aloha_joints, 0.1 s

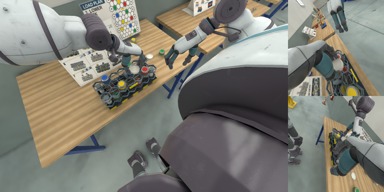R joints -22 50 52 138 98 -92 -38, 301 -416 244, 0 -1 -100, 49 87 -1, 56, tips 21 20 153, 34 96 155, 9 96 155. L joints 111 15 -107 114 86 -37 10, 444 -233 216, -1 1 -100, 2 100 1, 51, tips 21 -22 153, 34 -93 155, 9 -93 154. Torso joints 544. Base. Head -38 64. Camera 109 -38 651, 34 -27 -90, -62 -79 0
[1.931, 0.269, -1.864, 1.998, 1.500, -0.647, 0.172, 0.43, 0.021, -0.022, 0.153, 0.034, -0.093, 0.155, 0.009, -0.093, 0.154, -0.386, 0.865, 0.914, 2.417, 1.718, -1.606, -0.666, 0.47, 0.021, 0.020, 0.153, 0.034, 0.096, 0.155, 0.009, 0.096, 0.155, 0.544, 0.000, 0.000, 0.000, -0.667, 1.123]

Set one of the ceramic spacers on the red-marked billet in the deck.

[1.904, 0.158, -1.858, 1.908, 1.450, -0.645, 0.241, 0.31, 0.022, -0.041, 0.150, 0.033, -0.084, 0.153, 0.009, -0.084, 0.152, -0.387, 0.862, 0.912, 2.417, 1.717, -1.605, -0.668, 0.47, 0.021, 0.019, 0.153, 0.034, 0.096, 0.155, 0.009, 0.096, 0.155, 0.544, 0.000, 0.000, 0.000, -0.667, 1.123]
